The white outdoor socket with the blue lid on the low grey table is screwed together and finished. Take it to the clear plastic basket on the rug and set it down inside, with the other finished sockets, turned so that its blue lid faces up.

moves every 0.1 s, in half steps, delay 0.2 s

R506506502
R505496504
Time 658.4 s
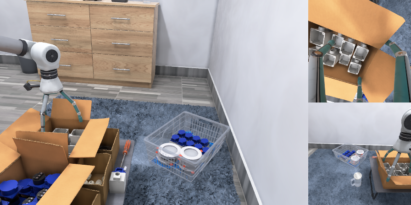C524 R406626470500600500519500598175t500404700i583548699m417548700e341518417

R505482504
R503464505
R502448507
R503432508
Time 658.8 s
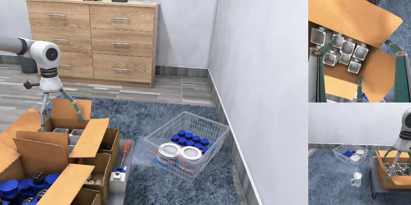C524 R406624470500600500518500598175t500404700i583548699m417548700e342518416

R504418511
R502412513
R502410513
R504418511e524480470
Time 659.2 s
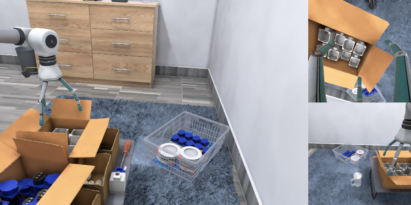C524 R406611471501600500518500598175t500404700i583548699m417548700e345518408

R503428508
R502450507
R500474506
hold
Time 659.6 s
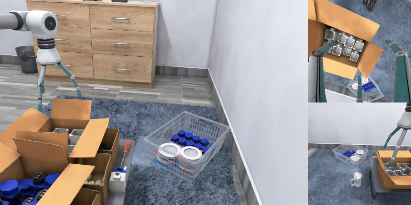C524 R406597473501600500518500598175t500404700i583548699m417548700e349515403

hold
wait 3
R504506501
R506508502
hold
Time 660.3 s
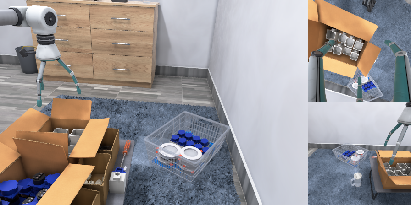C524 R406594473500600500519500598175t500404700i583548699m417548700e350514403

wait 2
Rt500503499i497498499m502498499
Rt500507501i492495502m508495502
Rt500513503i481489506m519489506
R502504501t500515503i481489505m519489505
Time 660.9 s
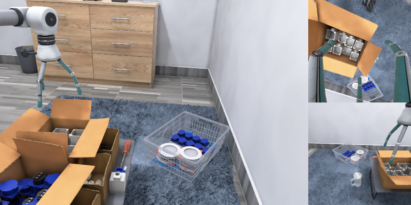C524 R406595474500600500518500598175t500405699i583548699m417548700e349514403

Rt500512502i481489504m520489504
Rt500509501i480489503m520489503
Rt500509500i480489502m520489502
Rt500508500i481489501m519489501
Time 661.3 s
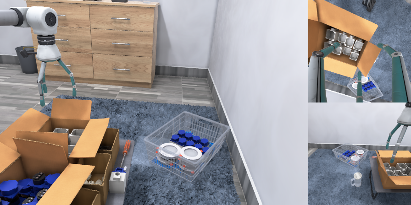C524 R406595474500600500518500598134t500421702i561535705m439535705e349514403

Rt500507499i481489499m519489499
Rt500507499i485491499m515491499
Rt500507499i488493498m512493498
Rt500508498i492495497m508495497
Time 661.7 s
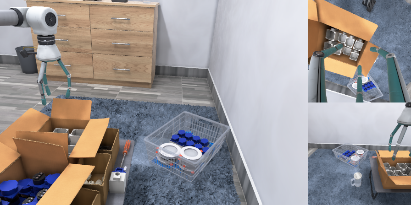C524 R406595474500600500518500598095t500431703i540523707m460523707e349514403

Rt500508498i494496497m506497497
Rt500508498i494497497m505497497
Ri494497497m505497497 B500501500
Rt500502500i495497497m505497497 B501504499
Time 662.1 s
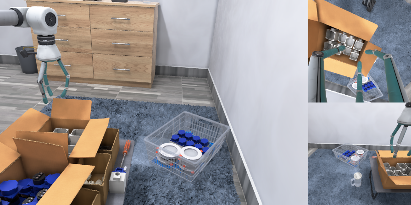C524 R406595474500600500518500598062t500442700i523514703m477513703e349514403

B502508498
B502512496
B503517495
B504521494
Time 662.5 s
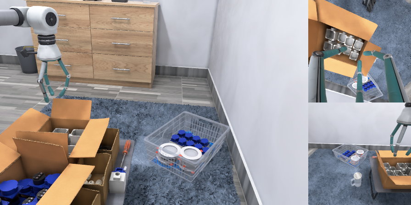C524 R407595474500600500519500598050t500446699i517510700m482510700e350514404

B505525493
B506529492
B507533490
B508537489
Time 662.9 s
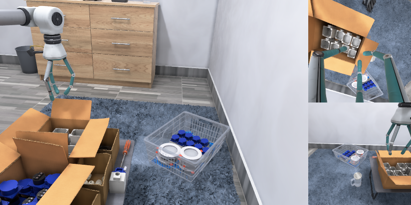C524 R410595480500600500520500598049t500446700i517510700m483510700e352514411

B509541488
B510545487
B510548486
B511551485
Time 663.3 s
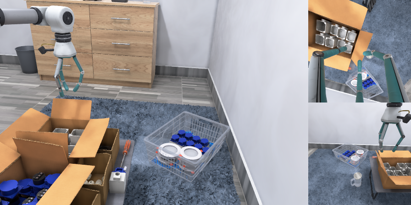C524 R418595489500600500523500597049t500446700i517510700m483510700e358514422

B511554484
B512558484
B513561483
B514563482
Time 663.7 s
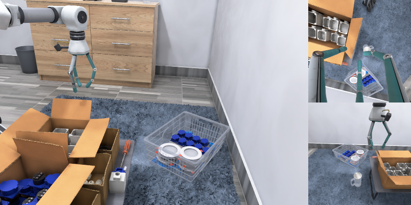C524 R428595502500600500527500596049t500446700i517510700m483510700e365514438

B514565481
B515568480
B515570480
B515572479
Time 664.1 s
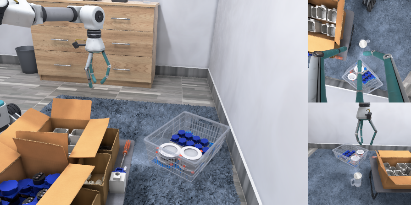C524 R440595516500600500532500595049t500446700i517510700m483510700e376514457

B516573479
B517574478
B519575478
B517578478
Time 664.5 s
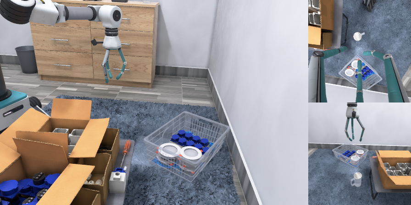C524 R458595534500600500538500592049t500446700i517510700m483510700e388514478

B517579478
R503508503499500502500 B516578478
B517577477
R503504500 B517577477
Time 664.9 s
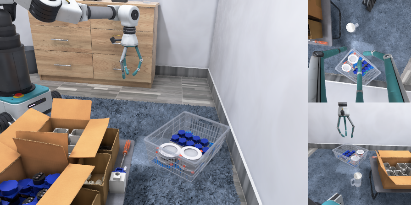C524 R477595551500600500544500590049t500446700i517510700m483510700e404514500

B518578477
B518578477
B517576478
B516574478
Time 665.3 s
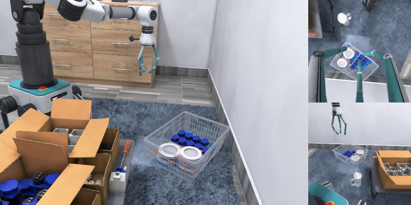C524 R499596567499600500550501587049t500446700i517510700m483510700e421514520

B516573479
B515572479
B515571480
B514569480
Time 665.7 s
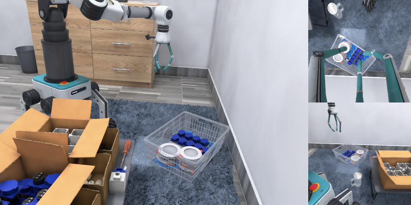C524 R519595581500600500555500584049t500446700i517510700m483510700e438515537

B514567481
B514564481
B514562482
B513559483
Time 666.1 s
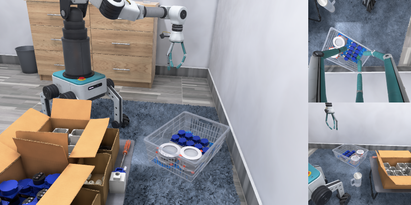C524 R538595593500600500560500580049t500446700i517510700m483510700e455515554

B512556484
B511553485
B510550486
B509546487
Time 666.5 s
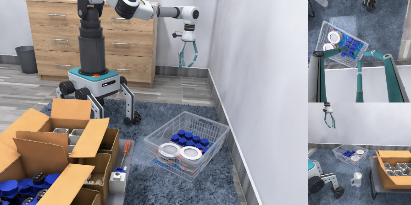C524 R556595602500600500564500577049t500446700i517510700m483510700e471515567

B509543487
B509539488
B508535490
B506531491
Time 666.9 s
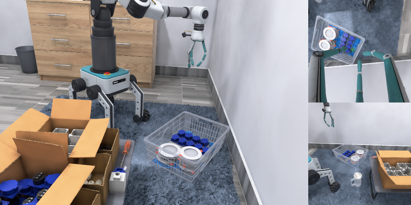C524 R570595609500600500567500575049t500446700i517510700m483510700e484515577

B505527492
B505523493
B504519495
B503515496
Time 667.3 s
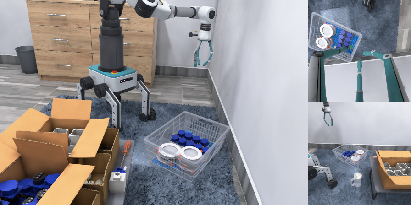C524 R580595613500600500569500573049t500446700i517510700m483510700e493515584

B502510497
B501506498
hold
hold
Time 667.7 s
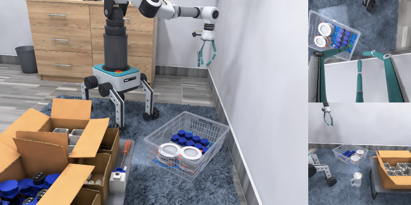C524 R585595615500600500570501572049t500446700i517510700m483510700e497515587

hold
hold
hold
R498502499
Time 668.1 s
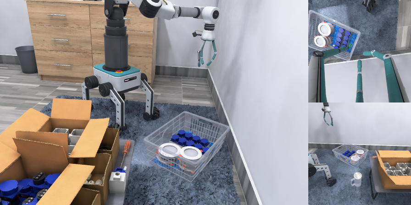C524 R585595615500600500570500572049t500446700i517510700m483510700e498515587

R495514485497504503500
R489536455492508506500
R479564415485516511500e504492493
R466586372478524513500e503488487
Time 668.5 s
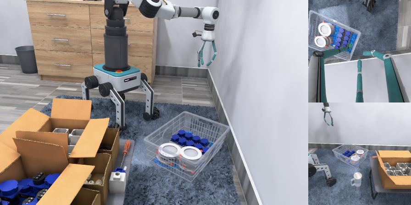C524 R584596613499600499570501571049t500446700i517510700m483510700e498515587

R456594329474530514500e505486483
R447588299468534515500e502486486
R441572283465536512500e503488487
R441550288465534509500e503490487
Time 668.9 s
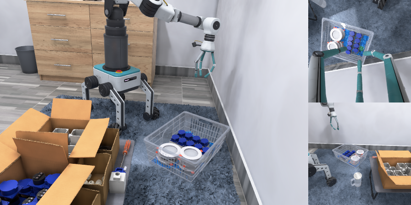C524 R578610590490599488579515560049t500446700i517510700m483510700e498514586

R447528312469530505500e502490489
R457514358476522503500e502492491
R473504412484514500500e501494496
R487500460e501496498
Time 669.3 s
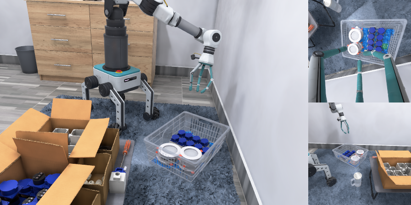C524 R568618555481594473587529539049t500446700i517510700m483510700e498512584

R495500488e502498501
Re503498503
hold
hold
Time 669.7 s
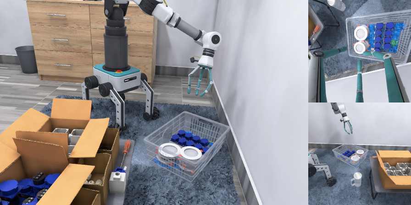C524 R565618547479593469589531534049t500446700i517510700m483510700e498512583

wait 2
R488496487496502502500
R477492469493502502500
R464488447489504501500
R458488436489504501500
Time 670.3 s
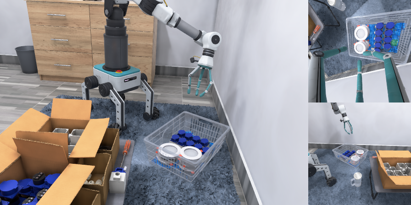C524 R565618546479593469589531534049t500446700i517510700m483510700e498512582

R453486427486504501500
R447484418485504502500
R440482408482506503500e453494427
R432480398479506503500e451492425
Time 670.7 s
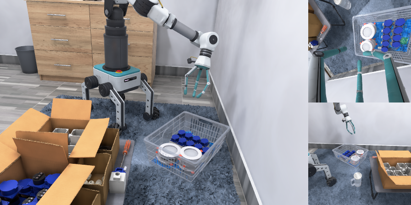C524 R559616536478590463589534530049t500446700i517510700m483510700e491513570

R426478387477506501500e447490427
R423476382475506502500e445490433
R420476376475508502500e443488437
R420478376475508502500
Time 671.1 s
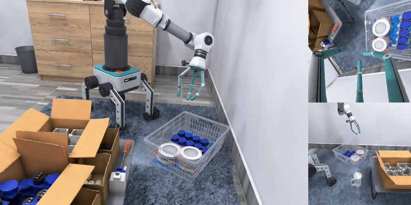C524 R548613518476585454590538523049t500446700i517510700m483510700e482512558

R421478375476506500500
R421476375476506500500
R420476376475506502500
R420476376475506502500e455488463
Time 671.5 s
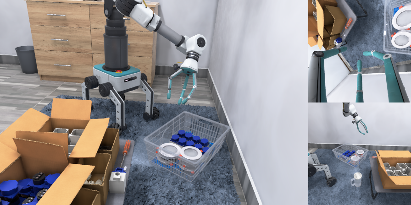C524 R534608497473578443590541513049t500446700i517510700m483510700e472511547

R420476376473504500500e457486465
R420476373474504499500
R420476373474504499500
R420476376474504499500
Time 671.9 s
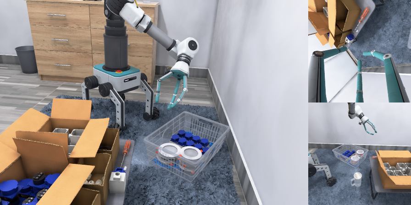C524 R520603475470569434590543504049t500446700i517510700m483510700e463509540

R421478380474504499500
R426478387476504497500e480500490
R432480395477502499500e488502495
R440480405480502498500
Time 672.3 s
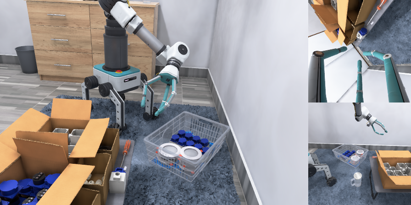C524 R507599453469559425591542495049t500446700i517510700m483510700e457509537

R446482416483502498500
R453486427484502500500
R458488439486500498500
R466490451487500499500
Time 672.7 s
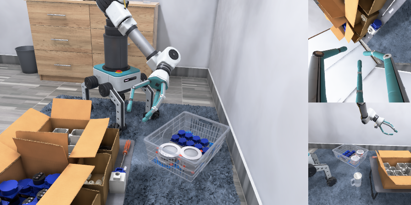C524 R496595435468550419591541489049t500446700i517510700m483510700e455509537

R477490469
hold
hold
hold
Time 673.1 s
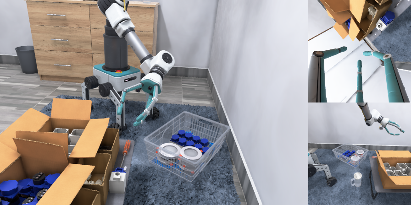C524 R489593425468544416591539485049t500446700i517510700m483510700e456512539

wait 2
R499504504e503506503
R497516503e499522502
R496534505502500501500e491540495
R496552505e482558484
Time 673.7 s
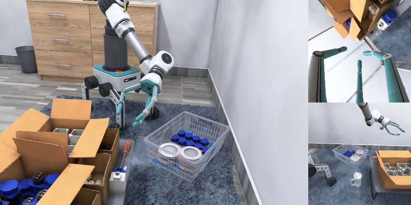C524 R489593425468544416591539485049t500446700i517510700m483510700e456513539

R496564505e479570479
R499574504e483580485
R497570503500500500500e483580485
R499560504e480572480
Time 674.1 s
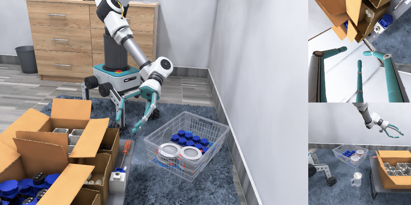C524 R489600425467544417591540486049t500446700i517510700m483510700e454521538

R499552502e476566476
R499550502e477566475
R499552502e479568479
R499552502e482570481
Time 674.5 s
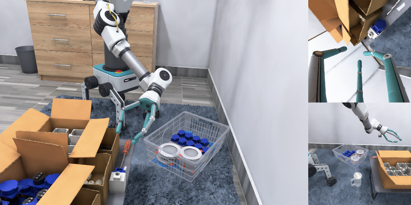C524 R488612426467545417590540486049t500446700i517510700m483510700e450534534

R499550502e482570484
R502548501e483570485
R502548501e485570487
R500546500e486570488
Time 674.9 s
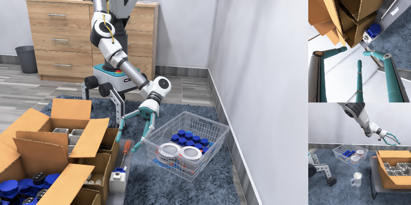C524 R488621426467545417591540486049t500446700i517510700m483510700e445545531

R502544501e487572491
R501542498497500500500e487574494
R501534498e486576495
R503524497496500499500e486570498
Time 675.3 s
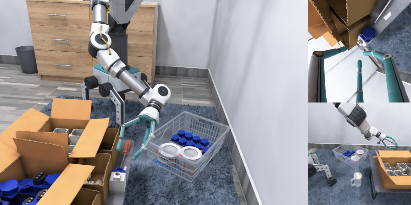C524 R488630426467545417591540486049t500446700i517510700m483510700e442557528

R503508497e492552503
R503498497e499528507
hold
R500498503
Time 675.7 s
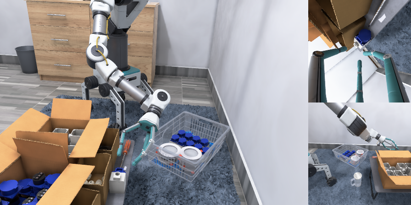C524 R489635425468544416591539486049t500446700i517510700m483510700e439569528

hold
hold
hold
R494514500
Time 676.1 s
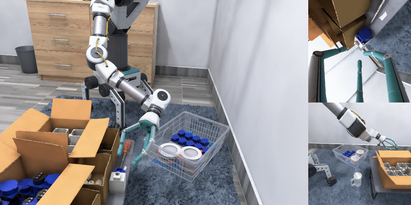C524 R489634425468544416591539485049t500446700i517510700m483510700e439570529

R489528501
R484544500500498500500
R482550500
R480550498
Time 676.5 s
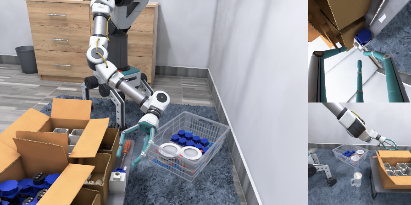C524 R488636424467544416591539485049t500446700i517510700m483510700e439571529

R481548497
R484542497
R486538498
R489532498
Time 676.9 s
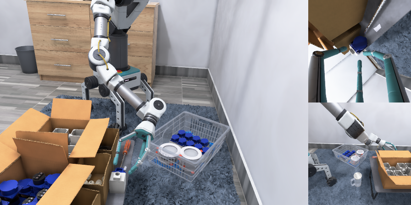C524 R485645424468543416591539486049t500446700i517510700m483510700e441573531

R489526498
R491520498
R496514499
R497510500
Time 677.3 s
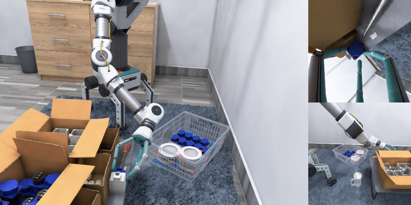C524 R483650423468543416591539486049t500446700i517510700m483510700e443574533

hold
hold
hold
hold
